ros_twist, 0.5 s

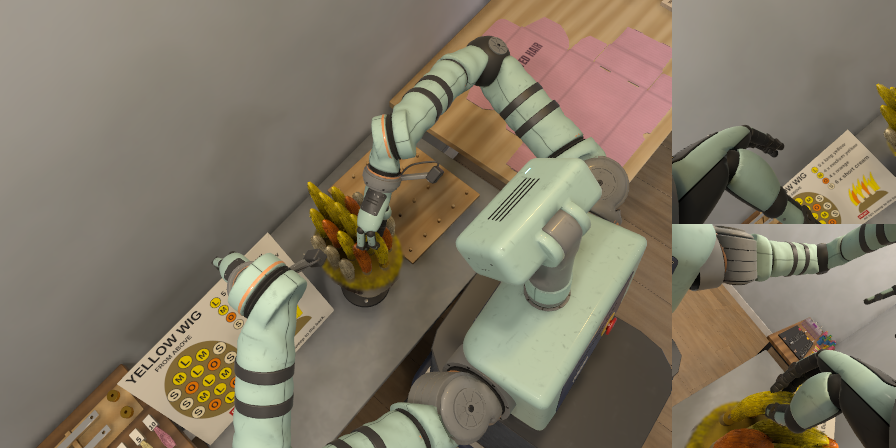R 355 62 392, -6 6 -100, -7 100 7, 11, tips 13 29 104, 20 50 105, 6 54 105. L 420 275 540, 0 0 -100, -100 0 0, 81, tips 13 10 103, 18 -89 104, 3 -90 105. Base. Camera 93 340 1302, 34 -26 -91, -78 -61 -12

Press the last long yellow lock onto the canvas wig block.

right_twist: {linear: {x: -0.003, y: -0.001, z: -0.022}, angular: {x: 0.02, y: 0.03, z: 0.00}}
right_gripper: {position: 0.000}
right_thumb: {thumb_x: 0.001, thumb_y: 0.001, thumb_z: -0.003}
right_index: {index_x: 0.000, index_y: 0.000, index_z: 0.000}
right_middle: {middle_x: 0.000, middle_y: 0.000, middle_z: 0.000}
left_twist: {linear: {x: -0.001, y: 0.000, z: 0.000}, angular: {x: 0.00, y: 0.00, z: 0.00}}
left_gripper: {position: 0.081}
left_thumb: {thumb_x: 0.000, thumb_y: 0.000, thumb_z: 0.000}
left_index: {index_x: 0.000, index_y: 0.000, index_z: 0.000}
left_middle: {middle_x: 0.000, middle_y: 0.000, middle_z: 0.000}
cmd_vel: {linear: {x: 0.000, y: 0.000}, angular: {z: 0.000}}
